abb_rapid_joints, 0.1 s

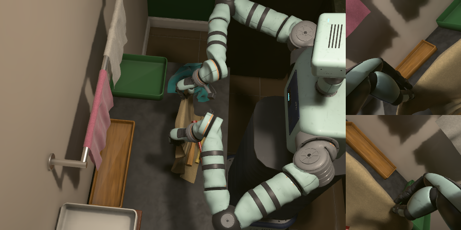R joints 82 48 -73 121 84 -106 126, 448 -70 212, 1 2 -100, 100 -2 1, 0, tips 12 28 104, 18 40 105, 3 41 104. L joints 63 50 -52 124 83 -115 114, 454 118 210, 1 -1 -100, -100 1 -1, 0, tips 12 -26 105, 17 -39 104, 3 -37 105. Torso joints 329. Base. Camera 439 671 1471, 3 -46 -89, -100 -9 2
T_ROB_R: MoveAbsJ [81.8,48.1,-72.6,121.3,84.4,-106.4,126.5], vmax, fine, tool0;
T_ROB_R: g_MoveTo 0.0;
T_ROB_R: Set_thumb [12.4,28.0,104.4];
T_ROB_R: Set_index [17.9,40.1,104.8];
T_ROB_R: Set_middle [3.3,40.6,104.3];
T_ROB_L: MoveAbsJ [62.6,49.8,-52.2,123.6,82.9,-115.4,113.7], vmax, fine, tool0;
T_ROB_L: g_MoveTo 0.0;
T_ROB_L: Set_thumb [12.4,-26.3,104.9];
T_ROB_L: Set_index [16.8,-39.1,104.4];
T_ROB_L: Set_middle [2.7,-37.2,104.6];
Set_torso [329.5];
Set_base [0.0,0.0,0.0];

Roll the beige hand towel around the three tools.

T_ROB_R: MoveAbsJ [82.5,48.3,-74.1,120.9,83.8,-104.6,126.1], vmax, fine, tool0;
T_ROB_R: Set_thumb [14.5,46.2,97.8];
T_ROB_R: Set_index [15.9,28.4,99.2];
T_ROB_R: Set_middle [3.8,37.6,102.6];
T_ROB_L: MoveAbsJ [64.6,51.4,-55.3,123.1,82.0,-111.4,113.2], vmax, fine, tool0;
T_ROB_L: g_MoveTo 0.1;
T_ROB_L: Set_thumb [14.1,-45.6,98.8];
T_ROB_L: Set_index [16.2,-27.7,98.9];
T_ROB_L: Set_middle [4.1,-33.8,102.8];
Set_torso [332.4];
